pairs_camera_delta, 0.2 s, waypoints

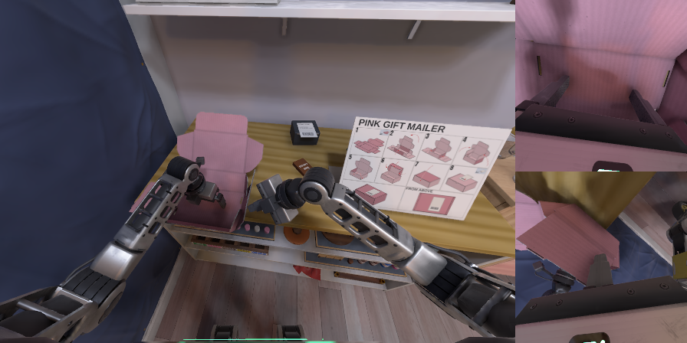R -13 103 494, -64 36 68, 45 89 -5, 0. L -179 106 617, 5 52 85, 96 20 -18, 110. Base. Head 0 48. Camera 1345, 0 -67 -74

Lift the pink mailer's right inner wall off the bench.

R: position x=-34 y=-9 z=+4 rotation rx=-0.1 ry=+0.0 rz=+0.1 | L: position x=-1 y=+12 z=+8 rotation rx=-1.0 ry=-0.1 rz=+0.5 | head pan=+0.1 tilt=+0.0
